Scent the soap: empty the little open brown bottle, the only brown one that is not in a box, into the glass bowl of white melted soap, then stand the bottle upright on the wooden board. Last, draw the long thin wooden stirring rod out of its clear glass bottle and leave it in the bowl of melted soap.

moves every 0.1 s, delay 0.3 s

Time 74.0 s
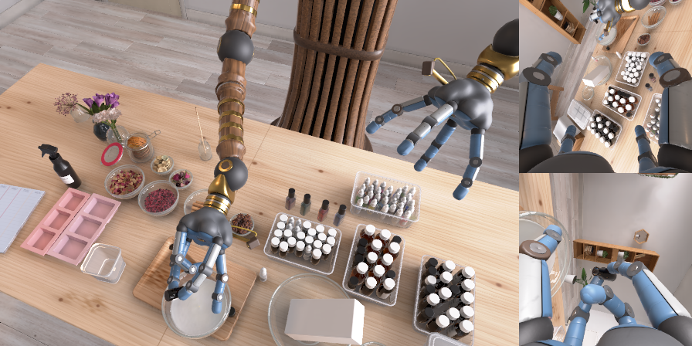C552 R456683318466517407438422509065t500390679i518500680m500475613r483499680e479654487 L578643373440565453438499578195t500610679i610500679m500390679r390500679e708607462

hold
hold
hold
hold
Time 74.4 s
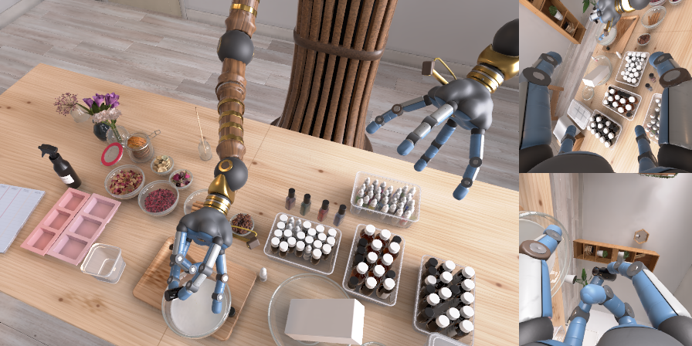C552 R456683318466517407438422509065t500390679i518500680m500475613r483499680e479654487 L578643373440565453438499578195t500610679i610500679m500390679r390500679e708607462

R499497503
hold
hold
hold
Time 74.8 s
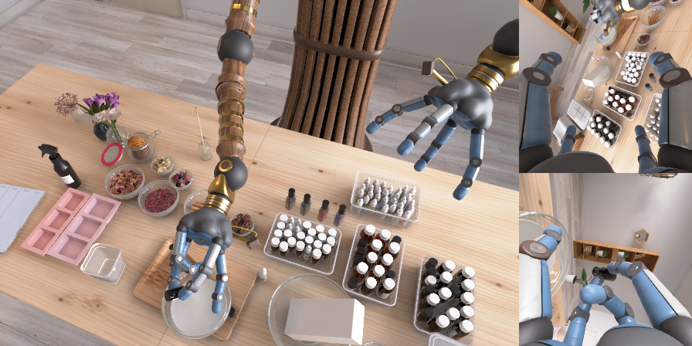C552 R456683318466517407438422509065t500390679i518500680m500475613r483499680e479654487 L578643373440565453438499578195t500610679i610500679m500390679r390500679e708607462

hold
hold
hold
hold
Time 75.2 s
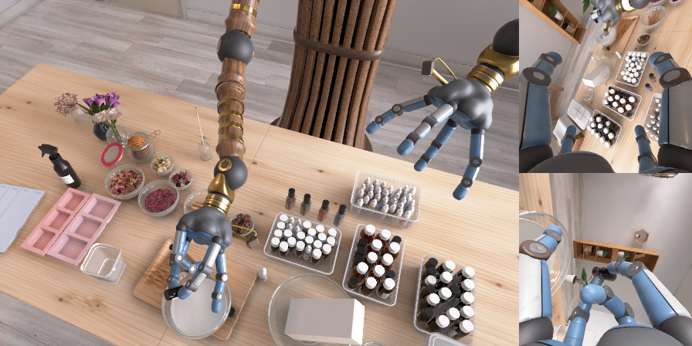C552 R456682318466517407438422509065t500390679i518500680m500475613r483499680e479655487 L578643373440565453438499578195t500610679i610500679m500390679r390500679e708607462

hold
hold
hold
hold
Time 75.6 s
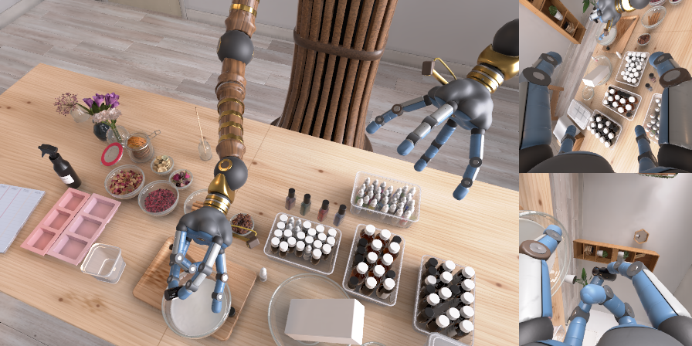C552 R456682318466517407438422509065t500390679i518500680m500475613r483499680e479654487 L578643373440565453438499578195t500610679i610500679m500390679r390500679e708607462

hold
hold
hold
hold
